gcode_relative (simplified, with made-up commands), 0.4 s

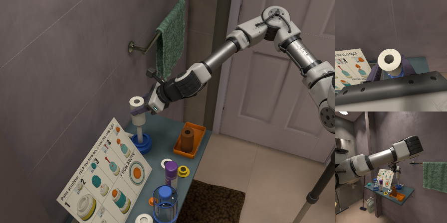R 869 49 221, 77 6 -63, 7 -100 0, 48. Camera 514 788 1037, 22 -66 -72, -95 -31 0

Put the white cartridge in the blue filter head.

G91 G1 X-0.2 Y0.3 Z-13.7 A0.0 B0.0 C0.0 S38.0
